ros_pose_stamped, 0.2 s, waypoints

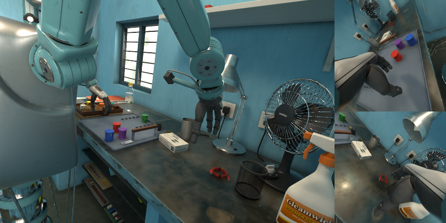R 302 -500 206, 0 0 -100, 100 0 0, 96, tips 15 -12 123, 21 106 124, 4 106 125. L 390 148 90, 1 0 -100, -46 89 -1, 61, tips 16 -9 125, 21 -85 125, 4 -84 125. Base. Camera -135 -672 376, 79 56 -25, 60 -79 13
right_pose: {position: {x: 0.3019, y: -0.5003, z: 0.2058}, orientation: {x: -0.707, y: -0.707, z: 0.001, w: 0.000}}
right_gripper: {position: 0.0960}
right_thumb: {thumb_x: 0.0150, thumb_y: -0.0119, thumb_z: 0.1231}
right_index: {index_x: 0.0212, index_y: 0.1056, index_z: 0.1243}
right_middle: {middle_x: 0.0041, middle_y: 0.1062, middle_z: 0.1253}
left_pose: {position: {x: 0.3902, y: 0.1476, z: 0.0903}, orientation: {x: -0.237, y: 0.971, z: -0.003, w: 0.005}}
left_gripper: {position: 0.0606}
left_thumb: {thumb_x: 0.0155, thumb_y: -0.0088, thumb_z: 0.1247}
left_index: {index_x: 0.0210, index_y: -0.0846, index_z: 0.1252}
left_middle: {middle_x: 0.0037, middle_y: -0.0842, middle_z: 0.1251}
base: {forward: 0.0000, left: 0.0000, turn_left: 0.000}

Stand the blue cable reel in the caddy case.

right_pose: {position: {x: 0.3020, y: -0.5003, z: 0.2058}, orientation: {x: -0.707, y: -0.707, z: 0.000, w: 0.000}}
left_pose: {position: {x: 0.3710, y: 0.0968, z: 0.0902}, orientation: {x: -0.220, y: 0.975, z: -0.003, w: 0.001}}
left_gripper: {position: 0.0603}
left_thumb: {thumb_x: 0.0153, thumb_y: -0.0088, thumb_z: 0.1247}
left_index: {index_x: 0.0211, index_y: -0.0844, index_z: 0.1252}
left_middle: {middle_x: 0.0037, middle_y: -0.0836, middle_z: 0.1251}
base: {forward: 0.0000, left: 0.0002, turn_left: 0.000}
